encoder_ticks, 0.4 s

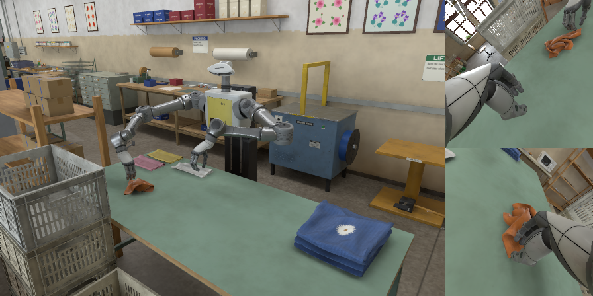R joints 68 46 -68 75 107 -52 -44, 738 -160 837, 0 3 -100, 26 97 3, 24, tips 15 31 134, 25 71 135, 7 71 135, -11 71 132. L joints 46 73 -48 132 52 -69 56, 590 264 959, 0 0 -100, -97 25 0, 30, tips 15 -28 134, 24 -74 135, 7 -74 135, -11 -74 131. Torso joints 682. Base. Camera 1666 1352 1600, -71 -62 -33, -65 76 -1
2819,2570,1270,2902,3264,1452,1553,24,15,31,134,25,71,135,7,71,135,-11,71,132,2572,2878,1505,3545,2635,1258,2690,30,15,-28,134,24,-74,135,7,-74,135,-11,-74,131,682,0,0,2048

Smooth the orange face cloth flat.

2815,2561,1274,2891,3265,1449,1532,24,16,30,134,25,71,135,7,71,135,-11,71,132,2550,2916,1521,3555,2652,1286,2673,30,15,-28,134,24,-74,135,7,-74,136,-11,-74,131,682,0,0,2048
